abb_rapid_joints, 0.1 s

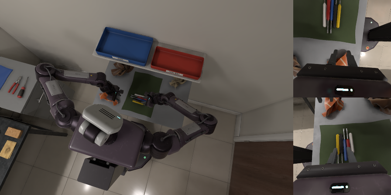R joints 63 51 -103 108 -32 -1 46, 378 -51 829, 2 61 -79, 100 -2 1, 30. L joints 87 54 -119 123 -51 -12 61, 337 141 860, -1 -24 -97, -100 2 0, 30. Torso joints 779. Base. Camera 66 -163 2041, 27 8 -96, 27 -96 0
T_ROB_R: MoveAbsJ [63.5,51.4,-103.1,108.1,-32.1,-1.1,45.8], vmax, fine, tool0;
T_ROB_R: g_MoveTo 29.9;
T_ROB_L: MoveAbsJ [87.0,53.7,-119.2,122.9,-50.6,-11.6,60.8], vmax, fine, tool0;
T_ROB_L: g_MoveTo 29.9;
Set_torso [779.4];
Set_base [0.0,0.0,0.0];

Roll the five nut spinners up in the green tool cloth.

T_ROB_R: MoveAbsJ [65.8,50.7,-103.7,112.3,-39.0,-8.7,50.6], vmax, fine, tool0;
T_ROB_L: MoveAbsJ [85.5,47.7,-118.7,122.7,-52.8,-15.4,66.7], vmax, fine, tool0;
